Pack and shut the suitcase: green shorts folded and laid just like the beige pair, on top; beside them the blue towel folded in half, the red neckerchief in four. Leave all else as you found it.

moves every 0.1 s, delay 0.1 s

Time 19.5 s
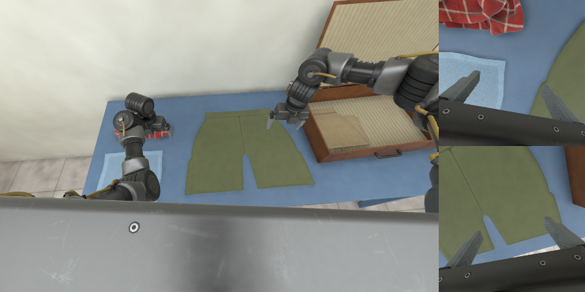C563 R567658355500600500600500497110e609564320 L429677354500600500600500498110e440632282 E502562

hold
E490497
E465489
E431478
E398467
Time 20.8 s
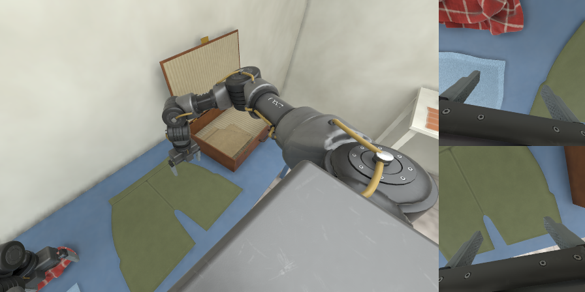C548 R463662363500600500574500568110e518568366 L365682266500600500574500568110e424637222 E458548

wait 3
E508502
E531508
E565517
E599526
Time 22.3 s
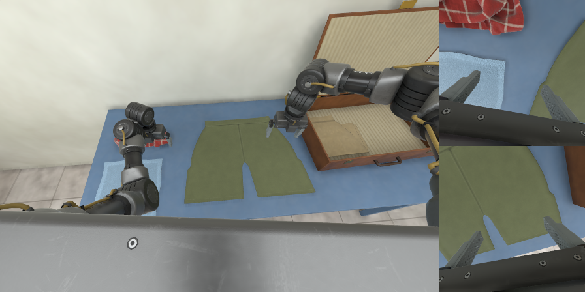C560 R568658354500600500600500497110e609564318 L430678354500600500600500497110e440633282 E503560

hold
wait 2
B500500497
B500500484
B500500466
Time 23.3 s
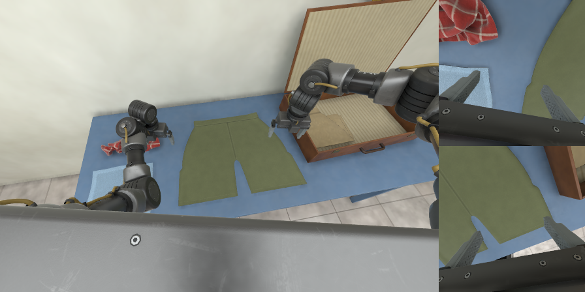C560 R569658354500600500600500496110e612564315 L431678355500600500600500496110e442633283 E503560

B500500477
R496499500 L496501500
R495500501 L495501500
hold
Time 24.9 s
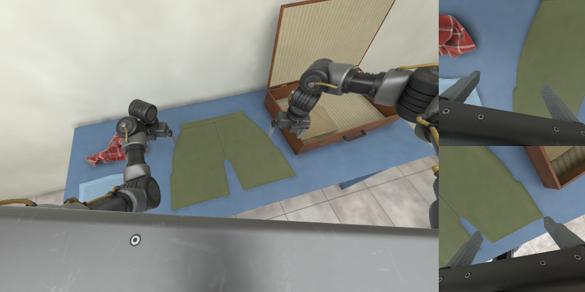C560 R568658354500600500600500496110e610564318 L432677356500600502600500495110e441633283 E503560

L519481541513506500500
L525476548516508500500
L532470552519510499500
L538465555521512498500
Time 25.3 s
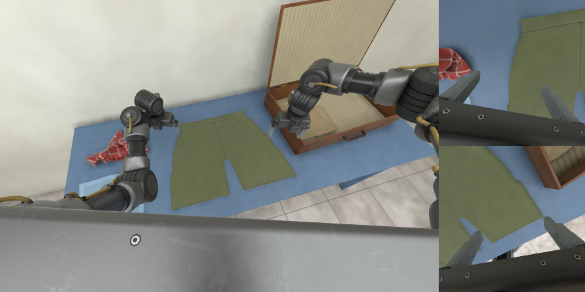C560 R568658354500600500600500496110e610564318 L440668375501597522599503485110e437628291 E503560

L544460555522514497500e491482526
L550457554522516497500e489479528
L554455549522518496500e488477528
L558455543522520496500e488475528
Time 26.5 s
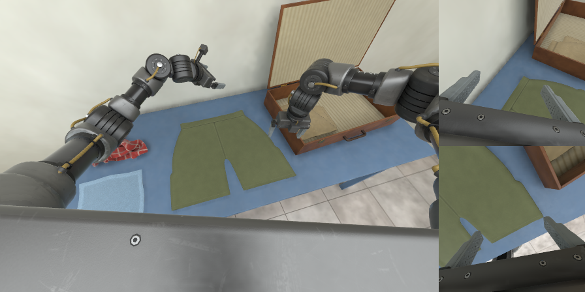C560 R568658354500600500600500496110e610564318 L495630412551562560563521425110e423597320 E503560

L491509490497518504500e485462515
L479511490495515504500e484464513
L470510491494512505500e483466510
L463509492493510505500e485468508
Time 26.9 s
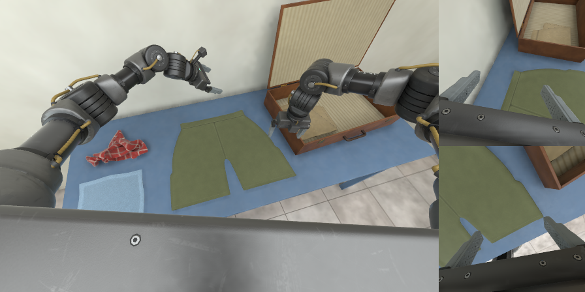C560 R568658354500600500600500496110e610564318 L493633408561566544541521411110e416583326 E503560

L457507493492508505500e486469506
L453504494492505505500e485470504
L453501494492503505500e486473503
L453498495492502504500e488475502
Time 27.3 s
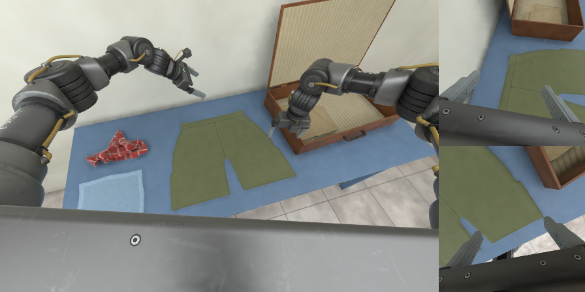C560 R568658354500600500600500496110e610564318 L476636405561574530530514406110e410570328 E503560

L456496495492501504500e491478502
L460495495493500503500e490481499
L465495496494500503500e493482500
L470495496495500502500
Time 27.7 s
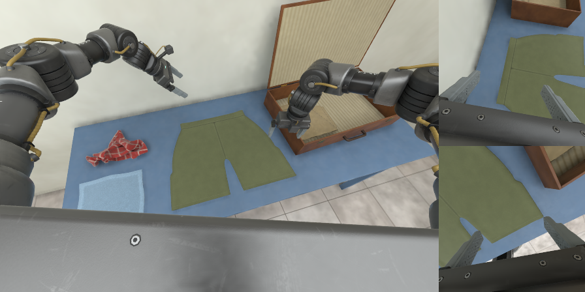C560 R568658354500600500600500496110e610564318 L456635402557580520528504404110e404559328 E503560

L477495497496499501500
L484496497497499501500
L491498498
L496499500
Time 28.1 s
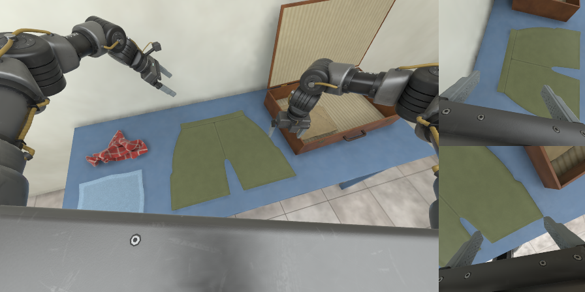C560 R568658354500600500600500496110e610564318 L448633401555582517528500404110e402557328 E503560

L499500500
hold
hold
R495499498500498501500
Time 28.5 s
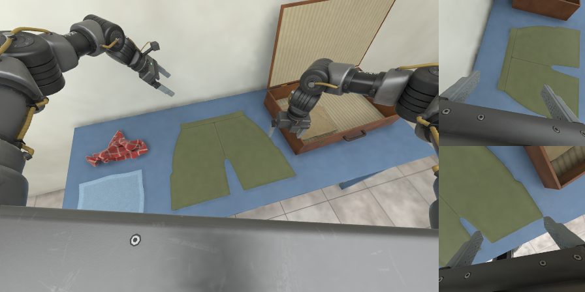C560 R568658354500600500600500496110e610564318 L447633401555582516528500404110e402557328 E503560

R490498495501496501497 L500500500500500500497
R483496492502493502500
R478495490502490502494 L500500499500500500494
R473494488502488503500
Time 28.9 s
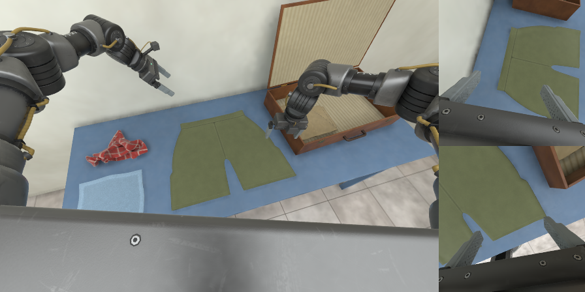C560 R562657351498600502600502505104e609564318 L447633401555582516528500404104e402557328 E503560

R469494487503487504497 L500499500500500500497
R467494486503486504500
R467494486503486504497 L500500500500500500497
R467493485503486504500e489496506
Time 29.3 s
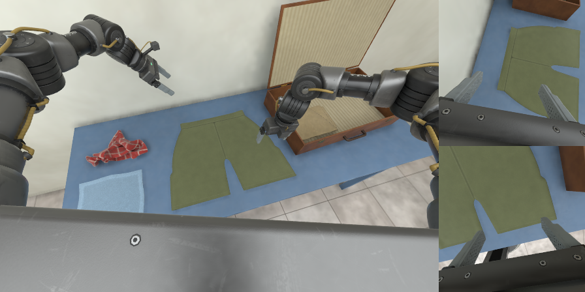C560 R549654346492600505597507525098e607565319 L447633401555582516528500404098e403557328 E503560

R467493485503486504497e488497506 L500500500500500500497
R467493485503485504500
R467494485502485504497 L500500500500500500497
R468493485502486504500
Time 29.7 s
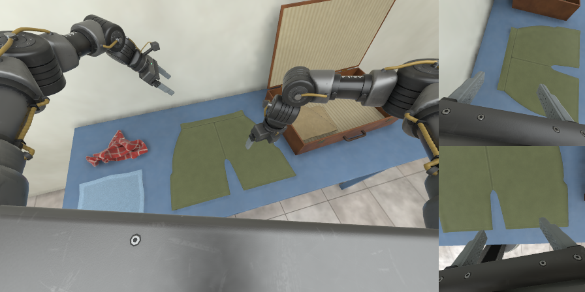C560 R536652339485599507589510545092e602564321 L447633401555582516528500404092e403557328 E503560

R468493486503486503497 L500500499500500500497
R468493485503486503500
R467493485503486504496 L500499500500500500496
R466493485503486504500
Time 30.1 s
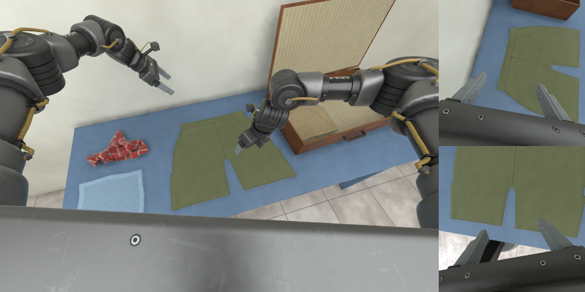C560 R523649333479598507578512562085e595565324 L447633401555582516528500404085e403557328 E503560

R467493485503486504500e481499506
R468493485502486504500e481498506
R468493485502486504495e480500505 L500500500500500500495
R467493485503486504500e479501505
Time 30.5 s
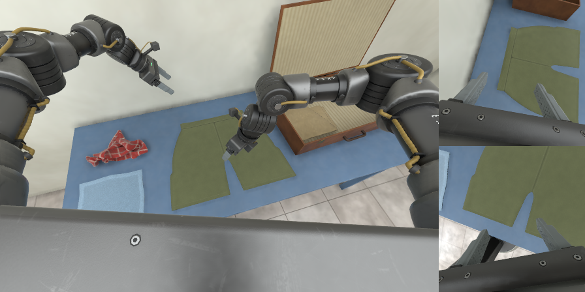C560 R509646327473596506563514577080e587565326 L447633401555582516528500404080e403557328 E503560

R467493485503486504496e479499505 L500500499500500500496
R467493485503485504500e478500504 L500500499
R468493485503486504500
R468493484503486504500
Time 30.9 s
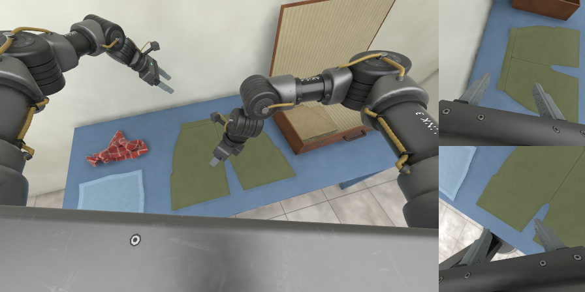C560 R498644321467594504547513587076e580565327 L447633401555582516528500404076e403557328 E503560

R468493484503486504494 L500500500500500500494
R468493485503486504500 L500500500
R467494484503486504497
R467493484503486503500
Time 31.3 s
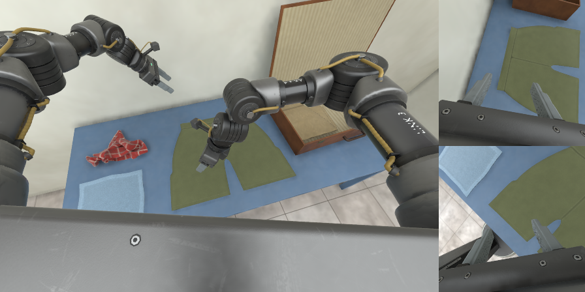C560 R483641314461592500526511596067e568566328 L447633401555582516528500404070e403557328 E503560

R467493484503486503497 L500499500500500500494
R468493485503486504500
R469493484503486504497e475497499 L500500500500500500497
R469493484503485504500e475494499
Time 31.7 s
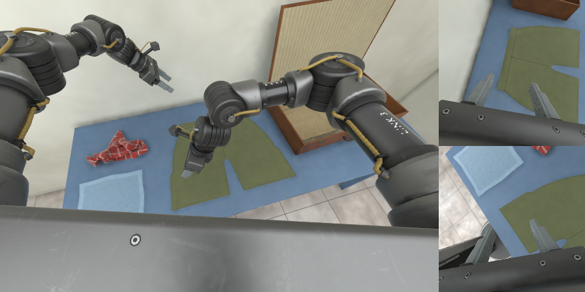C560 R471638308457590496508508599061e560566328 L447633401555582516528500404061e403557328 E503560

R468493484503486504497e475496498 L501500499501500500497
R468493484503486504500
R468493484502486504500 L500500499500500500500
R472493486502487503500
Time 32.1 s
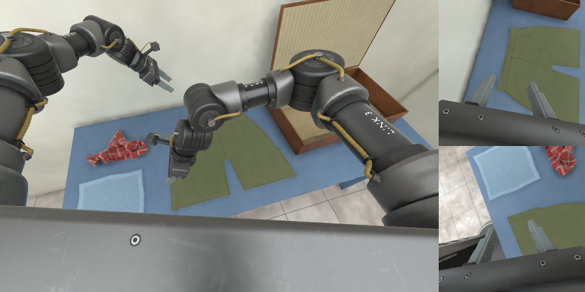C560 R458635301454588491487504599058e549564327 L447633401555582517528500404058e402557328 E503560

R476494488502489503497 L500499501500500500497
R481495490502492503500
R487497493501494502500
R494498496501497501500
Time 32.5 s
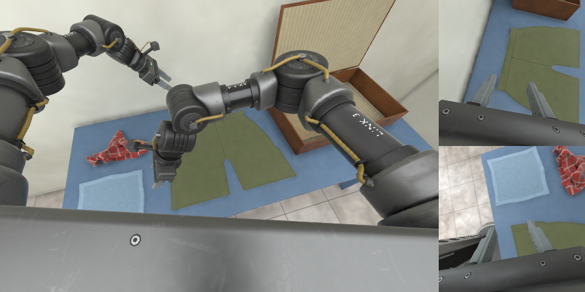C560 R449633297452587486473501596055e540563325 L447633401555582516528500404055e402557328 E503560

R498499499
hold
hold
R501501500 L500501499
R500504500e500503500 L500505499e499502500
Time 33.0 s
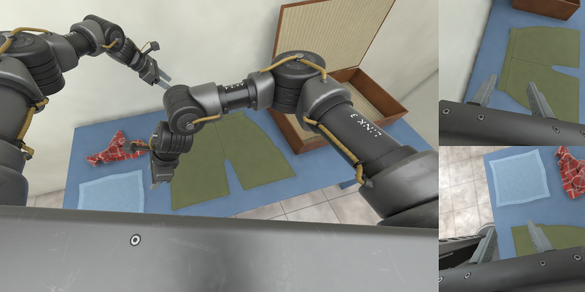C560 R448633296452587486472500596055e539563324 L447633401555582516528500404055e402557328 E503560

R500509500e500508500 L500509500e500507500
R500514500e500514500 L500514500e500513500
R500519500e500518500 L500518500e500518500
R500523500e500521500 L500523500e502521500
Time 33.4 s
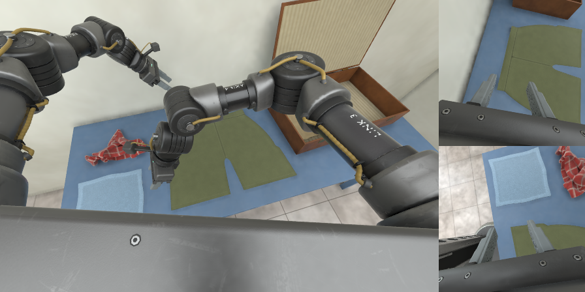C560 R448634296452587486472500596055e539565324 L447634401555582516528500404055e402558328 E503560

R500522500e500521500 L501522500e502520501
R501518500e500518500 L501518500e500518500
R501518499e500518501 L501518500e500518500
R500518499e500519500 L500519499e499520501
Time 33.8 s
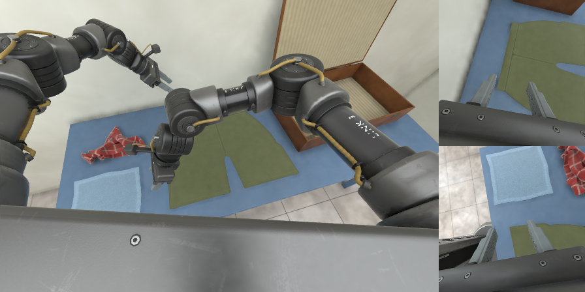C560 R448635296452587486472500596055e539565324 L447635401555582516528500404055e403558328 E503560

R500519500e500520500 L500519499e500520500
R500518500e500518500 L500517500e500518500
R500518500e500517500 L500517500e500518501
R500518499e500518500 L500518500e500518500
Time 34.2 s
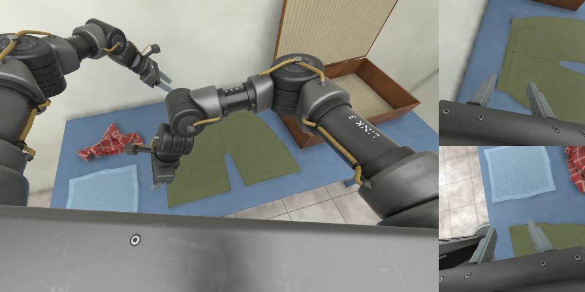C560 R448635296452587486472500596055e539565324 L447635401555582516528500404055e403558328 E503560

R500517500e500518500 L500517500e500517500
R500517500e500518500 L500518500e500517500
R500517500e500517500 L501517500e500517500
R501518499e500518500 L500519499e500519501
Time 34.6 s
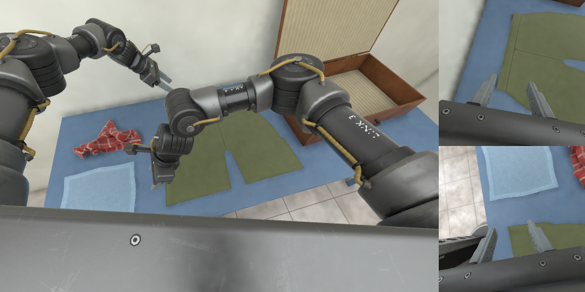C560 R447635296452587486472500596055e539566324 L447635401555582516528500404055e403559328 E503560

R501517500e500518500 L500517500e500518500
R500518500e500518500 L500518500e500518500
R500518500e500518500 L501517500e500517500
R500516500e500516500 L501516500e500517500
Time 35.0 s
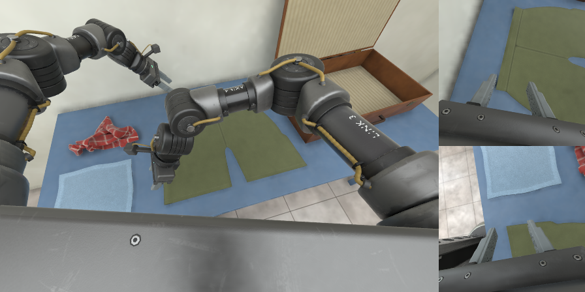C560 R448635296452587486472500596055e539565324 L447635401555582516528500404055e403559328 E503560

R500517500e500518500 L500517500e500518500
R500518499e500519500 L500518499e499519501
R500519499e500519500 L500519499e500519500
R500517500e500517500 L500517500e500517500
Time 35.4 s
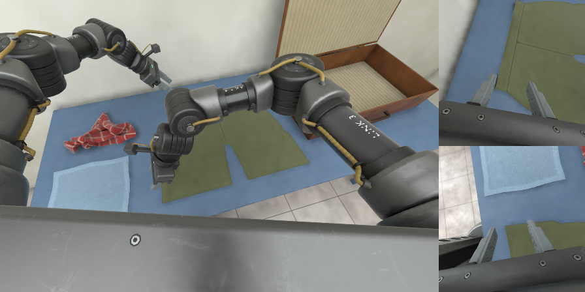C560 R448635296452587486472500596055e539566324 L447635401555582516528500404055e403559328 E503560

R500516500e500516500 L500516500e500517501
R500516500e500517500 L500516500e500516500
R501516500e500516500 L500516500e500516500
R500516500e500516501 L500516500e500516500
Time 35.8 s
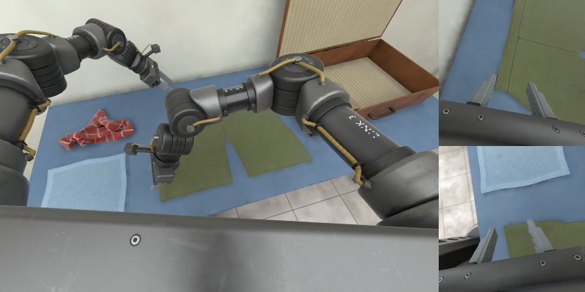C560 R447635296452587486472500596055e539566324 L447635401555582516528500404055e403559328 E503560

R500517500e500517501 L501516500e500517500
R500519500e500519500 L500519499e499519501
R500519500e500519500 L500519500e500519500
R500519500e500519500 L500519500e500519500
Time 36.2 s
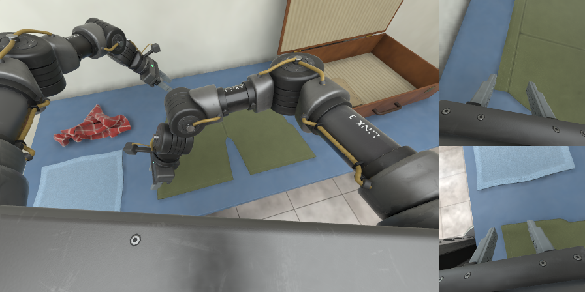C560 R448635296452587486472500596055e539566324 L447635401555582516528500404055e403559328 E503560

R500516499e500517501 L500516500e500517500
R501512499e500514501 L500513500e499515500
R501508500e500509501 L500507500e498510500
hold
